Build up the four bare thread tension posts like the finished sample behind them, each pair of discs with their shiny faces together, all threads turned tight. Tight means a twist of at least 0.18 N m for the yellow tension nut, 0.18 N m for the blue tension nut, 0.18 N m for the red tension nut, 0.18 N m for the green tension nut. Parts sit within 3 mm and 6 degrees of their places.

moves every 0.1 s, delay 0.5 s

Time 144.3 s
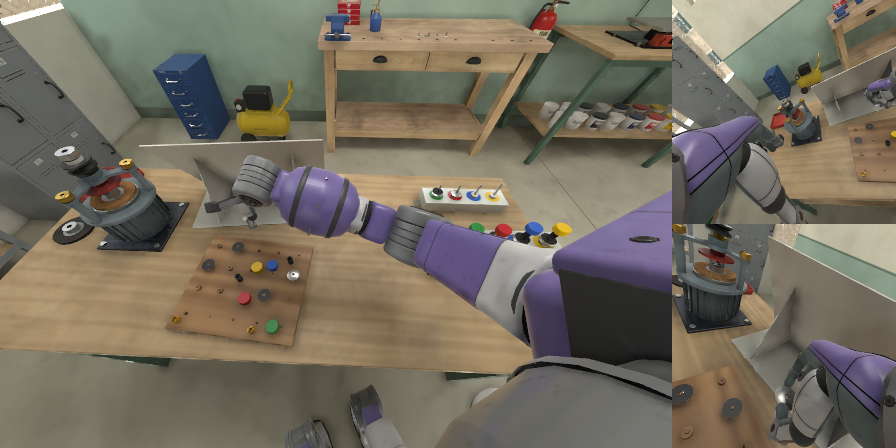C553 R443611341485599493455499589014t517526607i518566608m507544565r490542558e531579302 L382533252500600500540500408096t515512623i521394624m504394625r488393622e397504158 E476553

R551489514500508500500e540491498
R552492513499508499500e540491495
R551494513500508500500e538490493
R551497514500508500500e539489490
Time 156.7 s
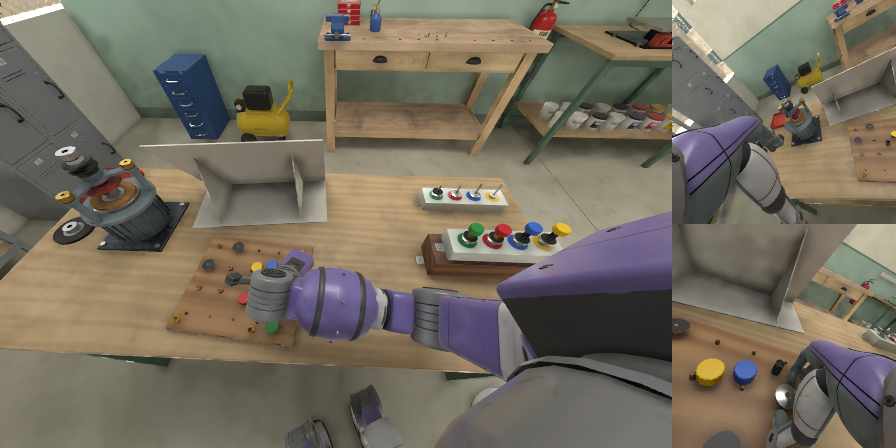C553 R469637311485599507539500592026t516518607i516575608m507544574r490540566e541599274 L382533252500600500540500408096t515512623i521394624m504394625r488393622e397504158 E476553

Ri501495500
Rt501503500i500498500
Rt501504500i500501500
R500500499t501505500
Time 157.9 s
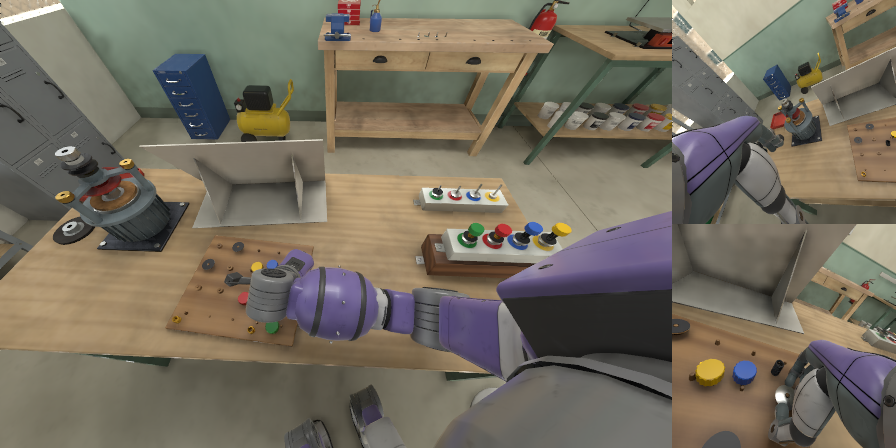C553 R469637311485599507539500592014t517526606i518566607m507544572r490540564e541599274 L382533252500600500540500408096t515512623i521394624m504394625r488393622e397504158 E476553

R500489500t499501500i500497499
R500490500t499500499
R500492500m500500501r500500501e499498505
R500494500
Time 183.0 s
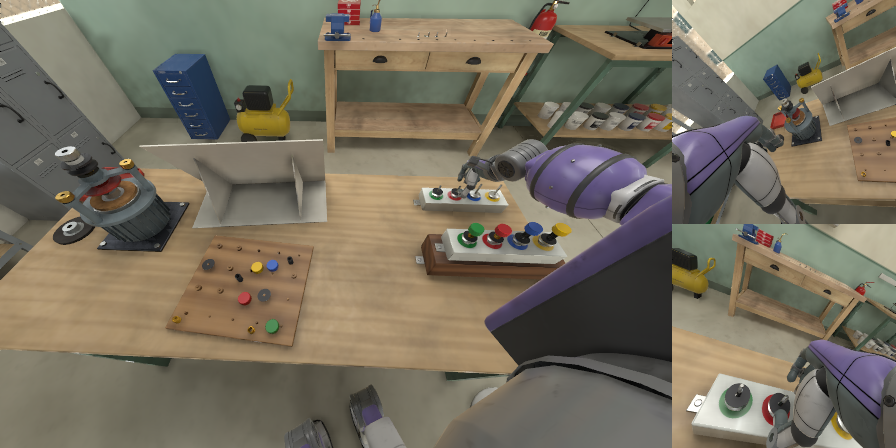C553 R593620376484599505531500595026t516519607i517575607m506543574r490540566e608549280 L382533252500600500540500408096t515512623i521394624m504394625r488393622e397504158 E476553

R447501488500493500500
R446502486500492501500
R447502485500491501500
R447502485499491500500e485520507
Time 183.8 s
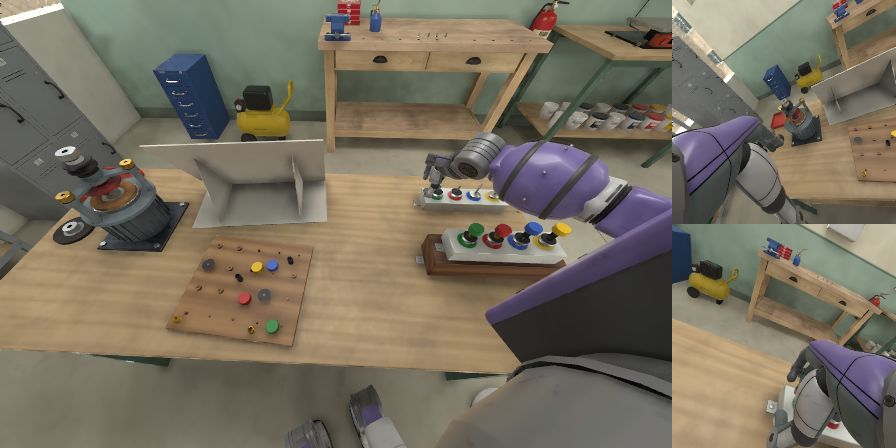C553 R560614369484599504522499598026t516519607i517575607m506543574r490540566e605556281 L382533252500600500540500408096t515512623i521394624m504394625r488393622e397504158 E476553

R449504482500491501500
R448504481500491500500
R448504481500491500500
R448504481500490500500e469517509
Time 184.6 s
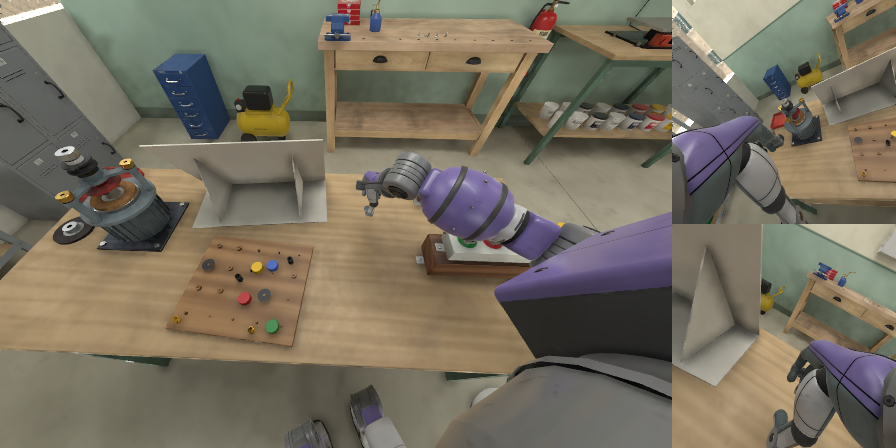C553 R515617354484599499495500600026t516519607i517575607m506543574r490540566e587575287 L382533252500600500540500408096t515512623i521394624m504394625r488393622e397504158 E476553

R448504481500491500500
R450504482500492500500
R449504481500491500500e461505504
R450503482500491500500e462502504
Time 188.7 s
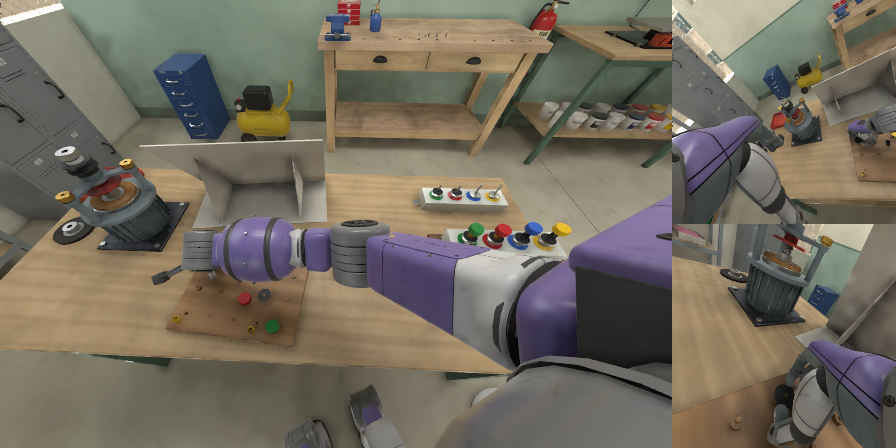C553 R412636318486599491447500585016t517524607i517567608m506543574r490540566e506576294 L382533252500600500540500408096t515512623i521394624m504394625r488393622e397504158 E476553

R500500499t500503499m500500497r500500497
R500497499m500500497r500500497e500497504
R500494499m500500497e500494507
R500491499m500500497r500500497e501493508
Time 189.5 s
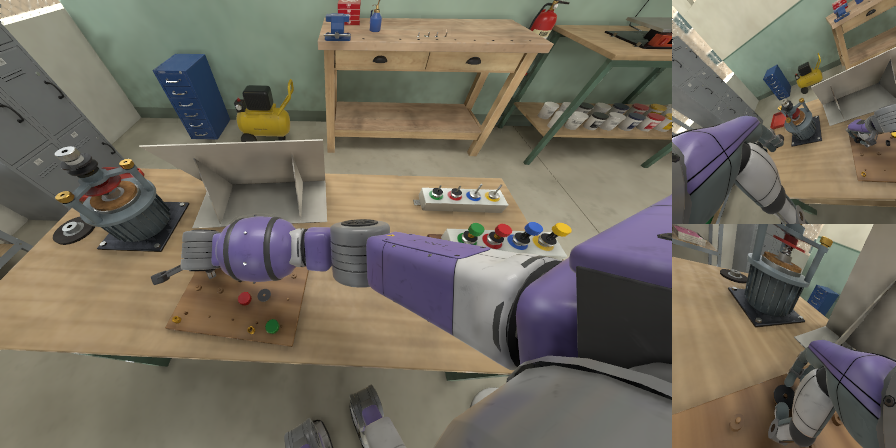C553 R412636318486599491447500585014t517526606i518567608m506544570r490540562e506576294 L382533252500600500540500408096t515512623i521394624m504394625r488393622e397504158 E476553

Rr500501501e500495504
R500498500
hold
hold
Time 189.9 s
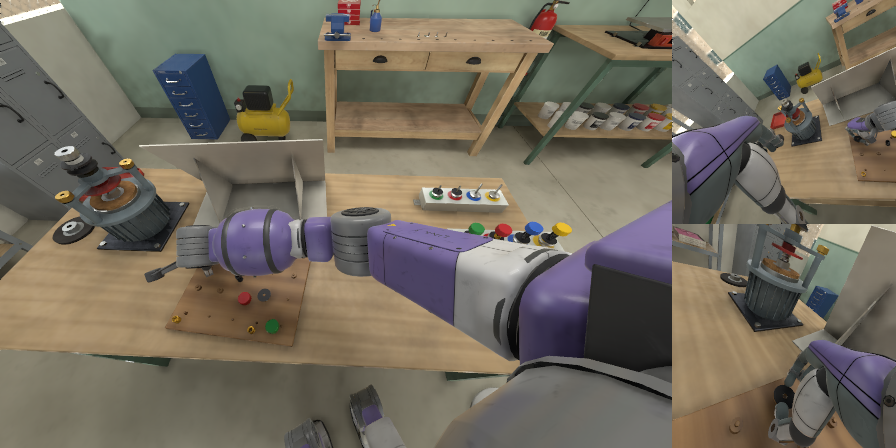C553 R412631318486599491447500585014t517526607i518567608m506544566r490540559e507573298 L382533252500600500540500408096t515512623i521394624m504394625r488393622e397504158 E476553

hold
Re501508494
Re501517487
R500501499e501520482
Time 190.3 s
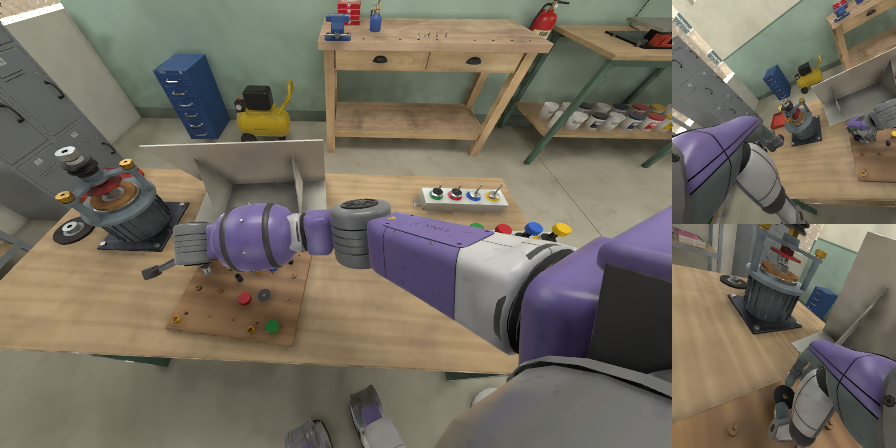C553 R412630318486599491447500585014t518526607i517567608m506544567r490542560e507571299 L382533252500600500540500408096t515512623i521394624m504394625r488393622e397504158 E476553

Re500519481
Re499517480
Re498515479
R500500500
hold
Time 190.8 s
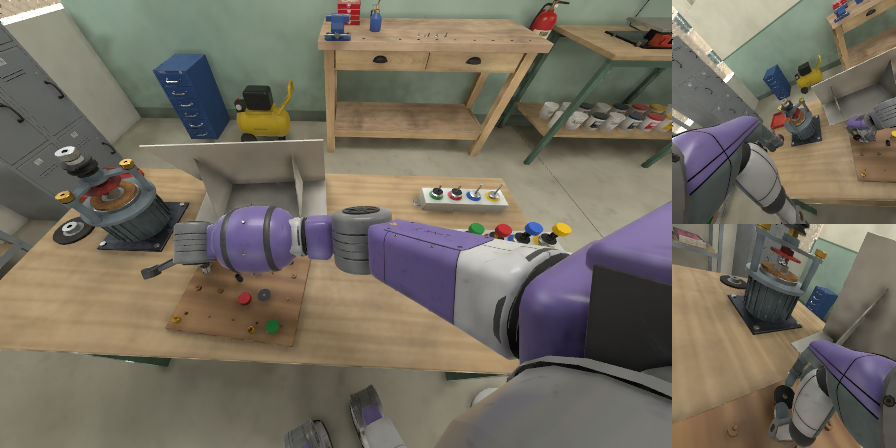C553 R412630318486599491447500585014t518526607i517567608m506544567r490542560e507574297 L382533252500600500540500408096t515512623i521394624m504394625r488393622e397504158 E476553

hold
R503495501
R508490503
R520489507e521501515
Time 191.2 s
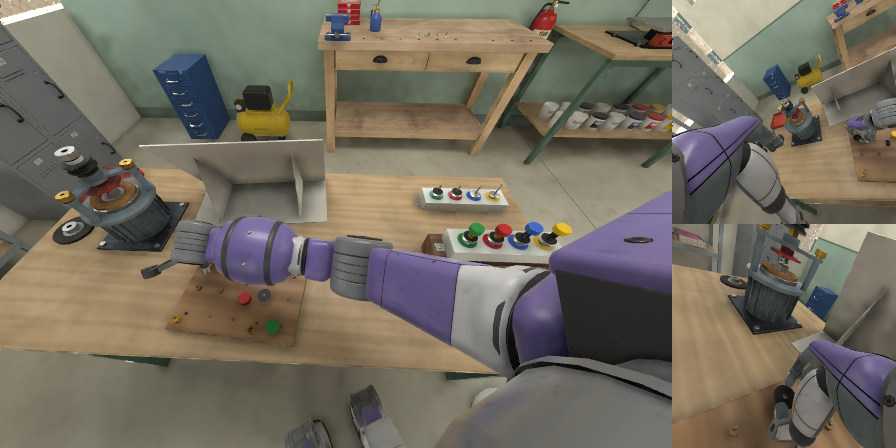C553 R411630318486599491447500585014t518526607i517567608m506544567r490542560e506581288 L382533252500600500540500408096t515512623i521394624m504394625r488393622e397504158 E476553

R533491512500501500500e532503519
R543493516500502500500e541506517
R548495517499503500500
R550496518499505500500t499501499
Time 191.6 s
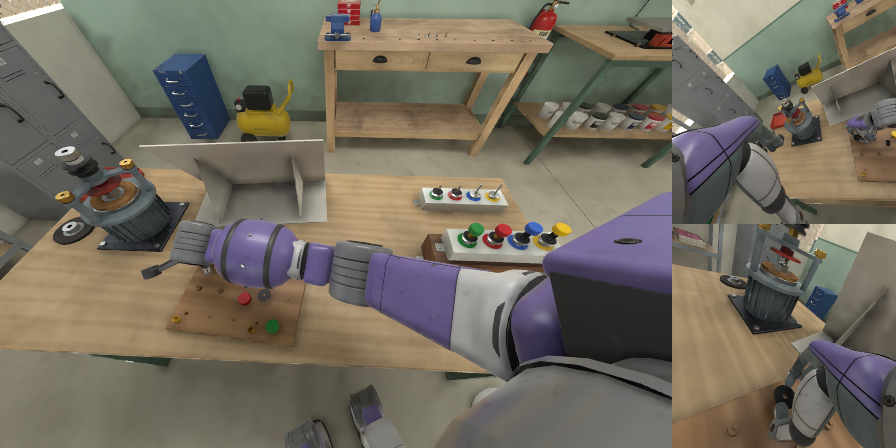C553 R412629318486599491447500585014t518526607i517567608m506544567r490542560e507582288 L382533252500600500540500408096t515512623i521394624m504394625r488393622e397504158 E476553

R550496518500506500500t499502499
R549496518500507499500i501495498m500500499r500500499
R550496519500508499500r500500498
R551496519500508500500t499503498m500500498
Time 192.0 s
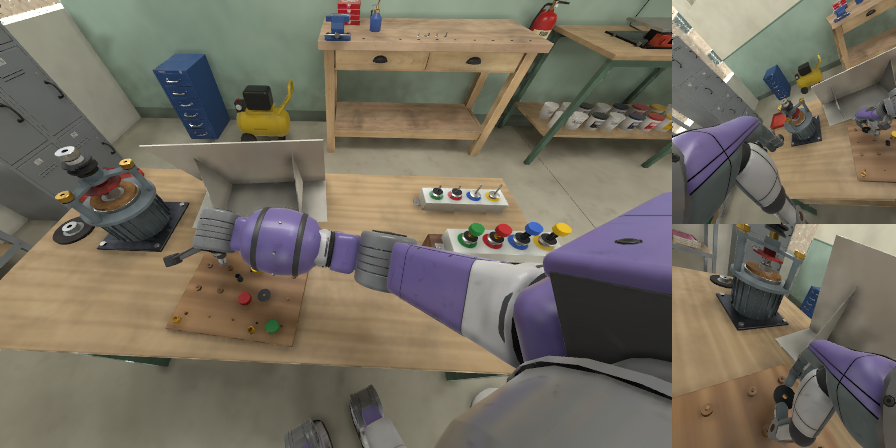C553 R425625322485599492448499585014t518526607i517567608m506544567r490542560e520583294 L382533252500600500540500408096t515512623i521394624m504394625r488393622e397504158 E476553

R550496518500508500500
R550496518500508499500t499502498
R551496519499508499500t499502499i501496499
R551496519499508500500t499501499m500500501r500500501
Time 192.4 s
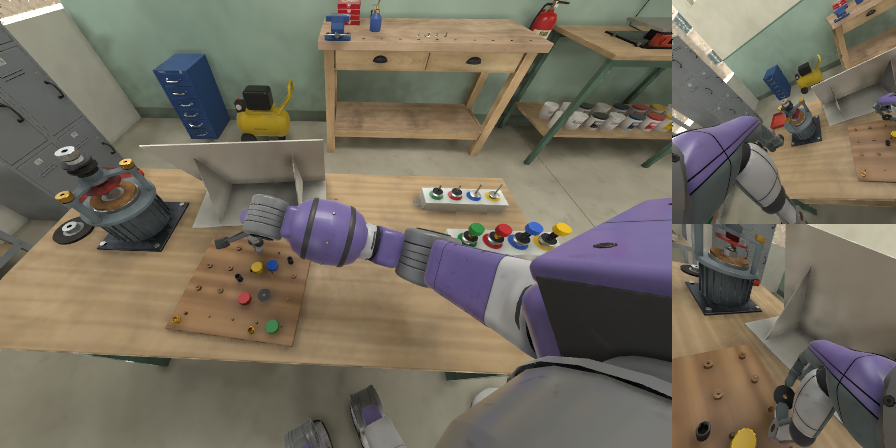C553 R446623330485599493456500590014t517526607i517567608m506544567r490542560e538586296 L382533252500600500540500408096t515512623i521394624m504394625r488393622e397504158 E476553

R551496518500509500500m500500502
R549496517500509500500e537485496
R550495519500508500500r500500501
R549495519500508500500
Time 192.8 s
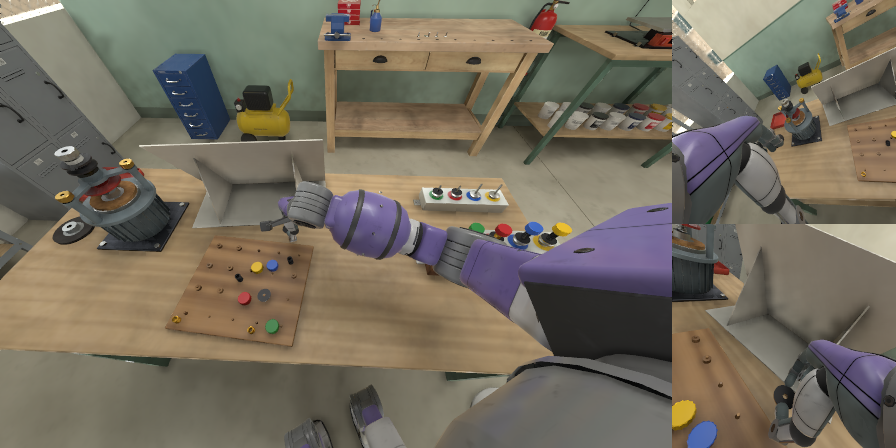C553 R468621338484599495467499594014t517526607i517567608m506544565r490542558e556585295 L382533252500600500540500408096t515512623i521394624m504394625r488393622e397504158 E476553

R549497518500508499500
R550496518500508499500
R551495518500508500500
R551496518500508500500e529475493
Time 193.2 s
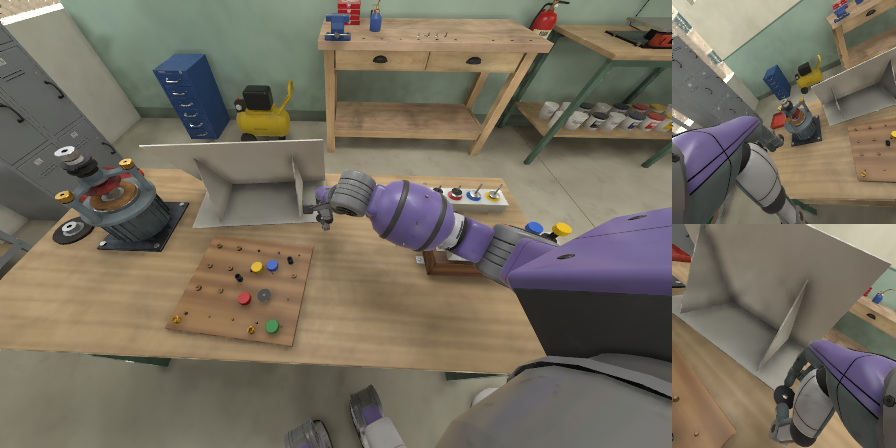C553 R490619345483599497479500598014t517526606i518567609m506544567r490542559e573580293 L382533252500600500540500408096t515512623i521394624m504394625r488393622e397504158 E476553

R550496518500509500500e526474494
R550496517500509500500
R551497516500508499500
R551497515500508499500
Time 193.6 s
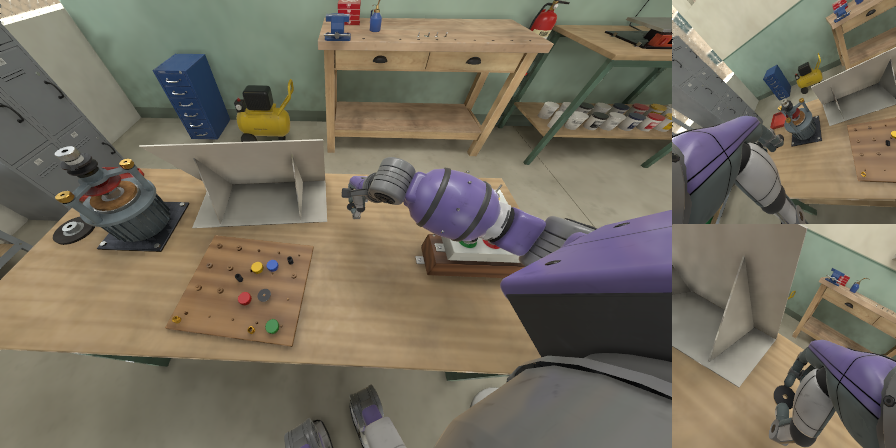C553 R511618353484599499491500600014t517526606i518567609m506544567r490542560e587572290 L382533252500600500540500408096t515512623i521394624m504394625r488393622e397504158 E476553

R551497514500508500500
R551497513500508500500
R552497513500508500500
R553498512500509500500
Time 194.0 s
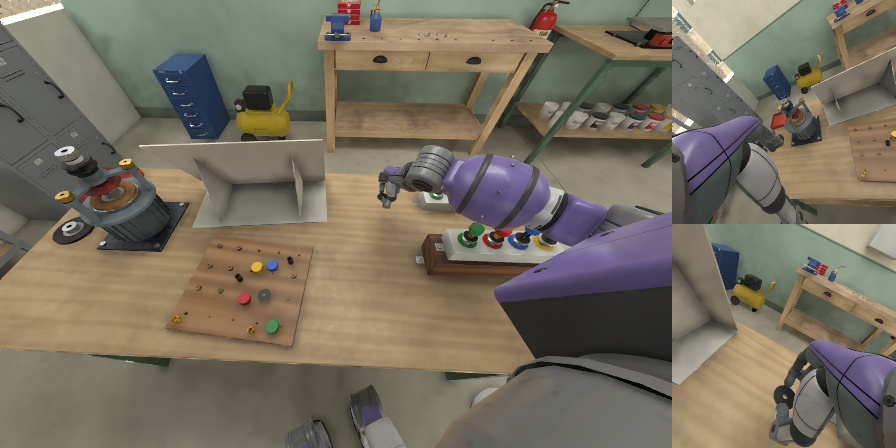C553 R533616361483599501504500600014t517526606i518567609m506544567r490542560e599561286 L382533252500600500540500408096t515512623i521394624m504394625r488393622e397504158 E476553

R553499511500508500500
R552500509500507499500
R553499509500506499500
R553499508500504500500
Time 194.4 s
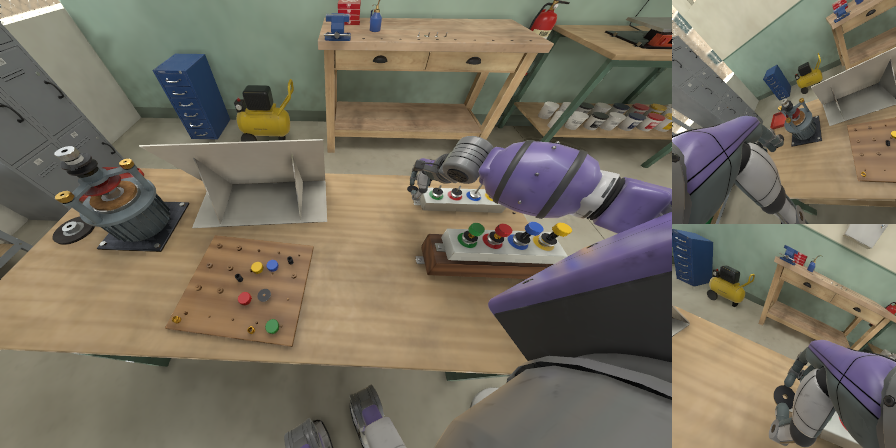C553 R556614367484599502515500599014t517526606i518567609m506544567r490542560e606550283 L382533252500600500540500408096t515512623i521394624m504394625r488393622e397504158 E476553

R552500507500503500500
R548502506t500502499i500496498
R543503505
R529506503i500495498m500500499r500500499
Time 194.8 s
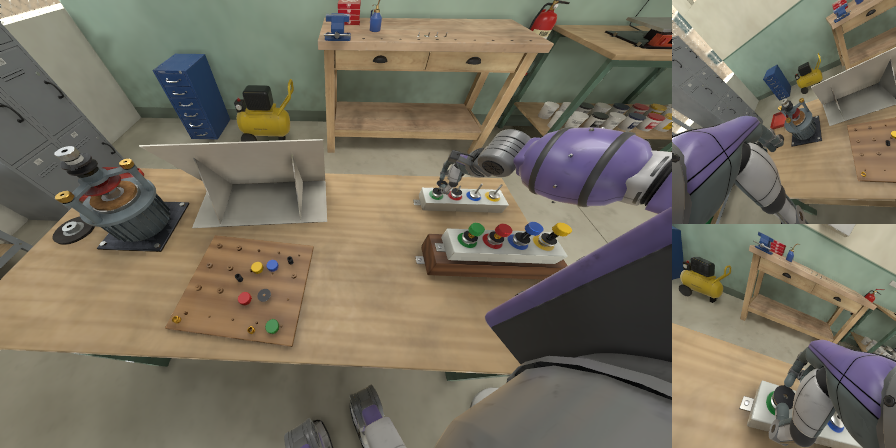C553 R578614371484599504527500596014t517526606i518567609m506544567r490542560e610539282 L382533252500600500540500408096t515512623i521394624m504394625r488393622e397504158 E476553

R515507501t500503499m500500498r500500498
R506506500
hold
Rm500501499r500501499
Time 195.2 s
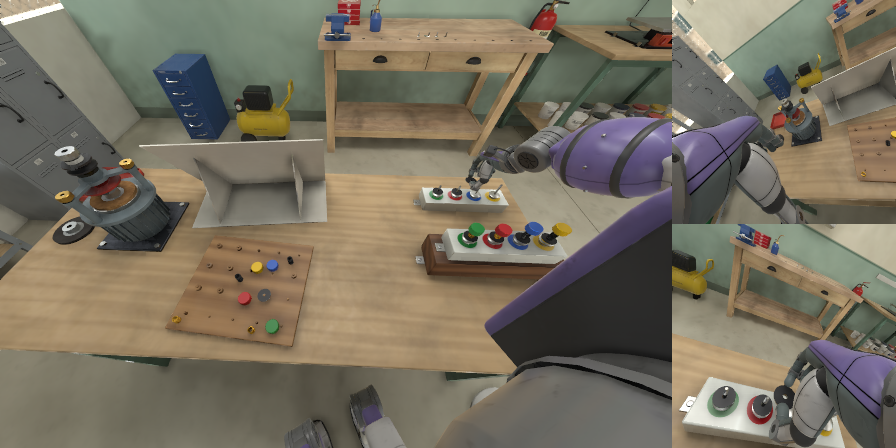C553 R600614374484599505531500595014t517526606i518567608m506544567r490542560e611533282 L382533252500600500540500408096t515512623i521394624m504394625r488393622e397504158 E476553

R500500500
hold
R500501500
R499502501
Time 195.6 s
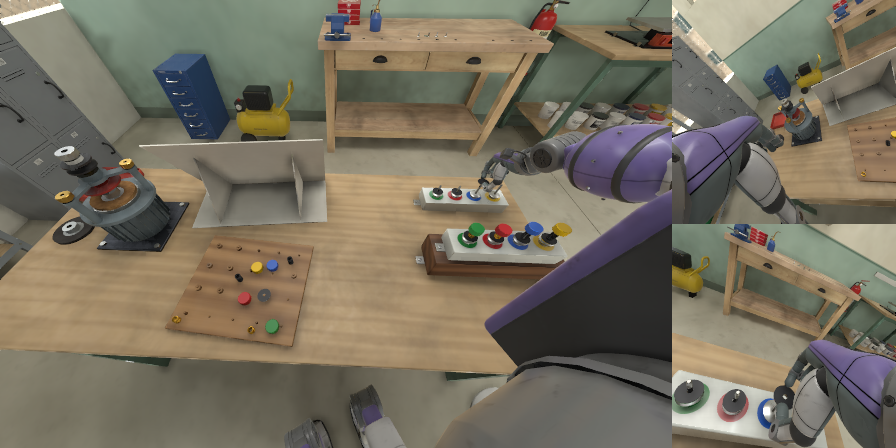C553 R609616375484599505531500595014t517526607i517566608m506544565r490542558e611537281 L382533252500600500540500408096t515512623i521394624m504394625r488393622e397504158 E476553

R499503501
R500503500
R500503500
R500503500
R500503500
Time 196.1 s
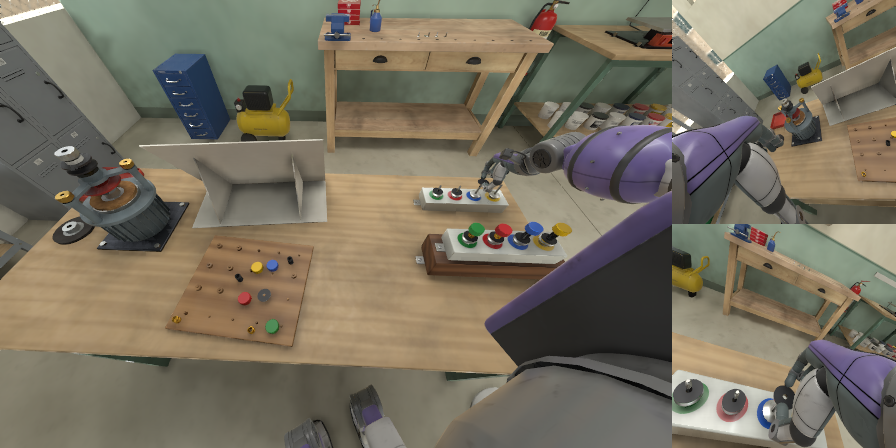C553 R609617375484599505531500595015t517526607i517566608m506545564r490543557e611537281 L382533252500600500540500408096t515512623i521394624m504394625r488393622e397504158 E476553

R500503500
R500504500
R500505500
R500505500
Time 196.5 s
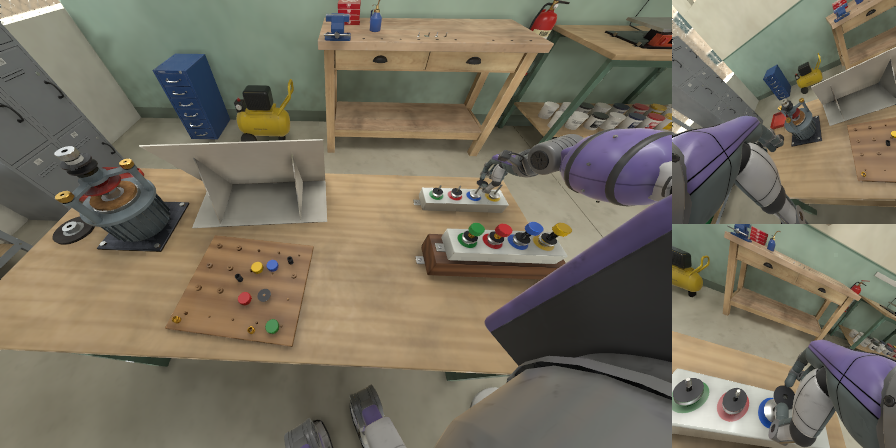C553 R609618375484599505531500595015t517526607i517566608m506545564r490543557e610539281 L382533252500600500540500408096t515512623i521394624m504394625r488393622e397504158 E476553

R500505500
R500506500
R500506500
R500506500
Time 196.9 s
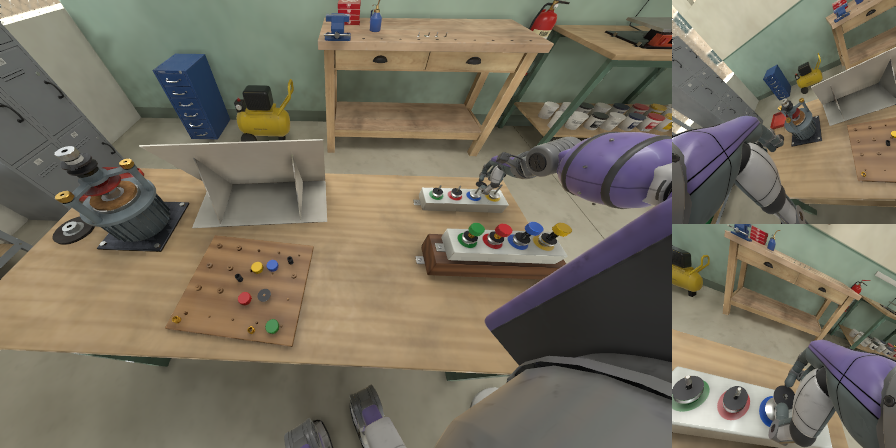C553 R609619375484599505531500595015t517526607i517566608m506545564r490543557e610541281 L382533252500600500540500408096t515512623i521394624m504394625r488393622e397504158 E476553

R500506500
R500506500
R500506500t500502499i501496498
R500506500t500501499i501497498m500499502r500499501
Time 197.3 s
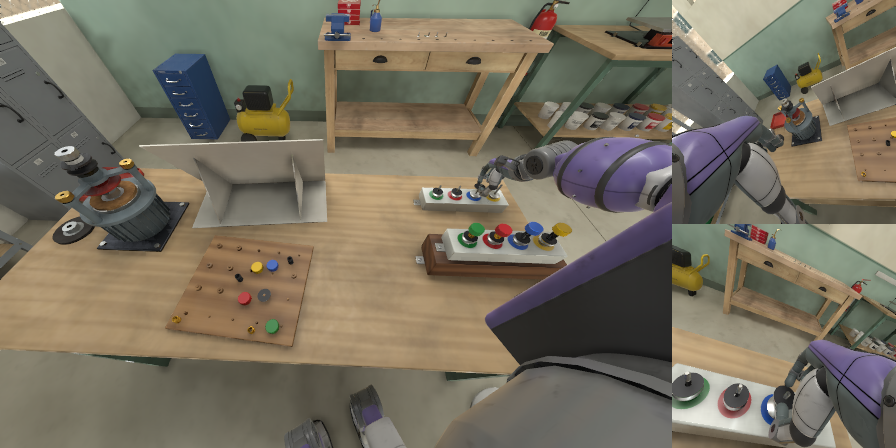C553 R609622375484599505531500595015t517526607i517566608m506545564r490543557e609543281 L382533252500600500540500408096t515512623i521394624m504394625r488393622e397504158 E476553

R500505500r500499502
R500504500m500499503
R500503500r500499502
R500503500
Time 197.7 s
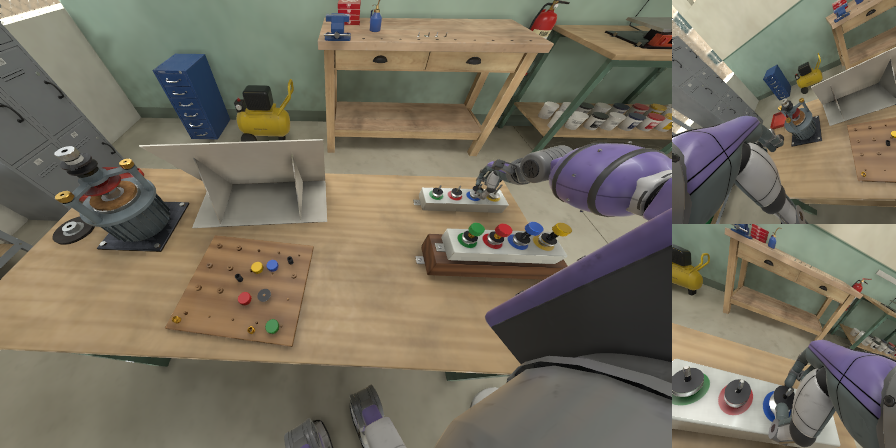C553 R609624375484599505531500595015t517526607i517566608m506545564r490543557e609546281 L382533252500600500540500408096t515512623i521394624m504394625r488393622e397504158 E476553

hold
R500501500
hold
hold
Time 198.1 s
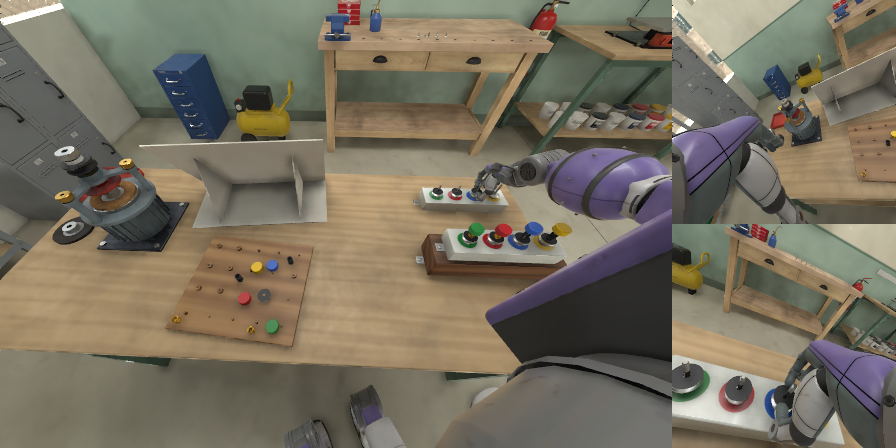C553 R609626375484599505531500595014t517526607i518567608m506544567r490542559e608548281 L382533252500600500540500408096t515512623i521394624m504394625r488393622e397504158 E476553

Ri500497499
Ri500499500
Rt500499500i500501500
Rt500498500i500502500
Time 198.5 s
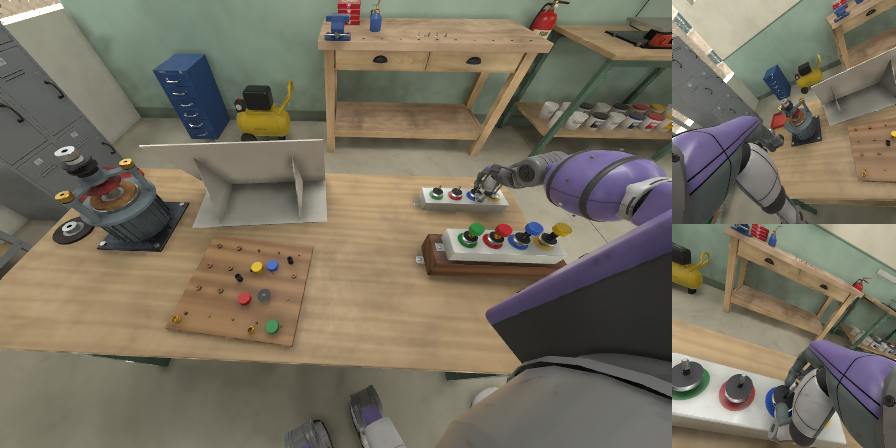C553 R609627375484599505531500595014t517526607i518567608m506544568r490541560e608548281 L382533252500600500540500408096t515512623i521394624m504394625r488393622e397504158 E476553

Rt500497500i500502500
Rt499496500i499505500m500500501r500500501
Rt499494500i499507500m500500504r500499503
Rm500500505r500499504
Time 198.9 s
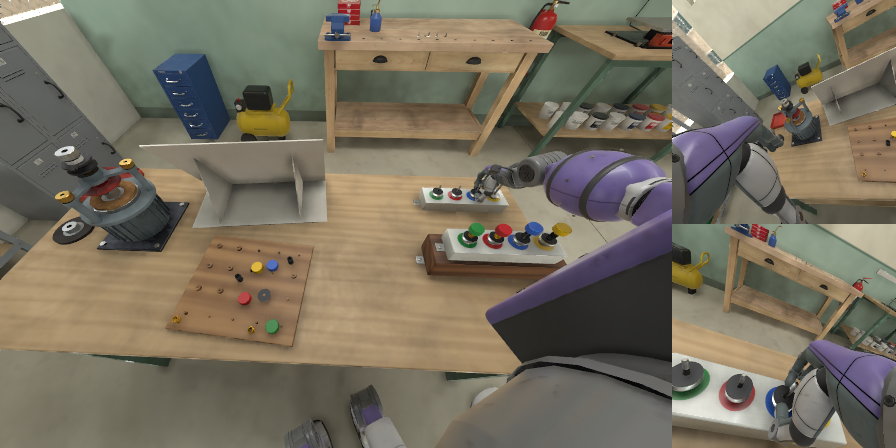C553 R609627375484599505531500595014t517526607i517567608m506544568r490541560e608549281 L382533252500600500540500408096t515512623i521394624m504394625r488393622e397504158 E476553

Rm500500504r500500504
hold
R500499500m500500501
R500494500m500500501r500500501
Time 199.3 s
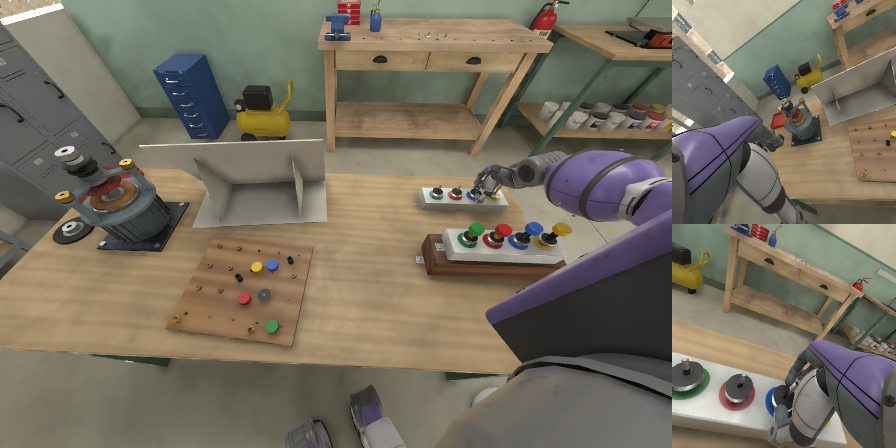C553 R609627375484599505531500595019t517523607i517570608m506544568r490541560e608548281 L382533252500600500540500408096t515512623i521394624m504394625r488393622e397504158 E476553

R500486500
R499477500
R496471499
R488474498
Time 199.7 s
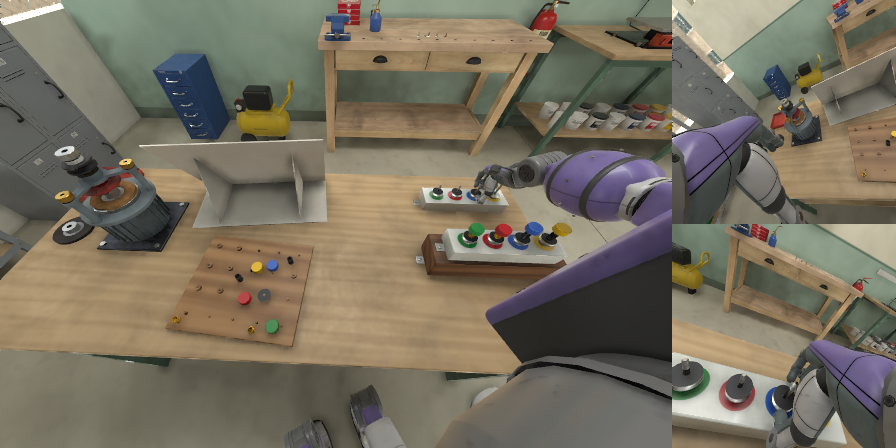C553 R609627375484599505531500595026t516518607i516575608m506543573r490540565e608549281 L382533252500600500540500408096t515512623i521394624m504394625r488393622e397504158 E476553

R478484497
R466493496500498500500
R455497495500497500500
R448499493500494500500
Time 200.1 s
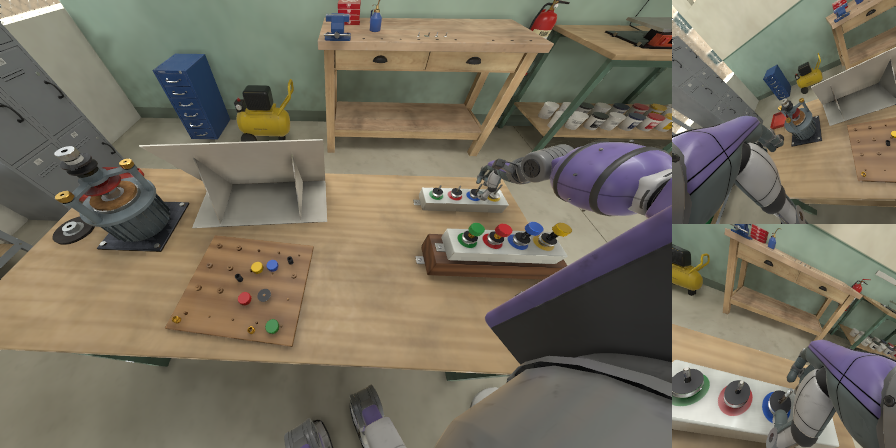C553 R609622375484599505531500595026t516518607i516575608m506543574r490540566e609543281 L382533252500600500540500408096t515512623i521394624m504394625r488393622e397504158 E476553

R447500491500492501500
R448501488500490501500
R447501486500488500500e497512502
R448501485500487500500
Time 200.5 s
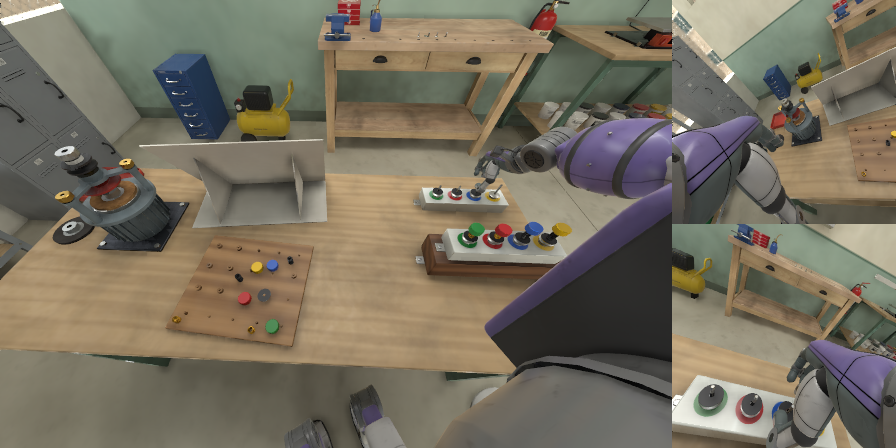C553 R600614374485599505530500595026t516518607i516575608m506543574r490540566e611533282 L382533252500600500540500408096t515512623i521394624m504394625r488393622e397504158 E476553

R448502483500487501500
R450503481499487501500
R451503479500487500500
R451503476500487500500
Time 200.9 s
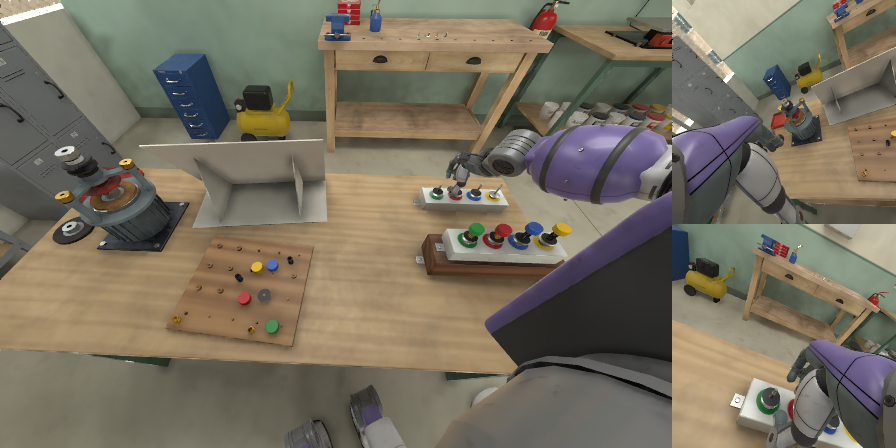C553 R577614370484599503520500598026t516518607i516575608m506543574r490540566e610538281 L382533252500600500540500408096t515512623i521394624m504394625r488393622e397504158 E476553

R453503475500488500500
R453504473499488501500
R454504472499487501500
R454505470500487500500
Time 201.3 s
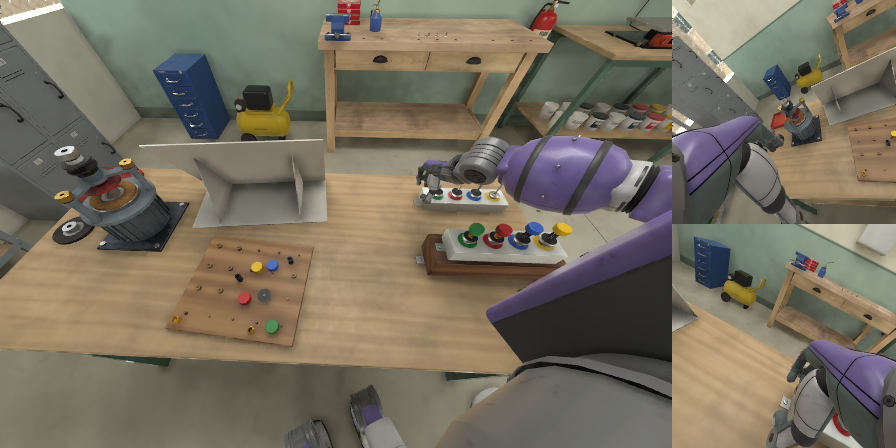C553 R555615363484599500501500600026t516518607i516575608m506543574r490540566e609545282 L382533252500600500540500408096t515512623i521394624m504394625r488393622e397504158 E476553

R455505469500487500500
R455504469500488500500e483522504
R456504470500488500500
R456505469500487500500
